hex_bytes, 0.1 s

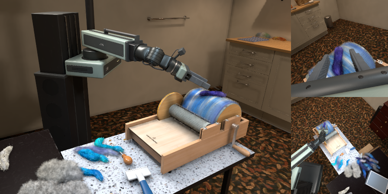R 278 349 1000, 89 45 -5, -5 0 -100, 55. Camera 613, 1 39 92, 100 -2 0

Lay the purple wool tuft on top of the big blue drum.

7FA87373B7FF82F800806
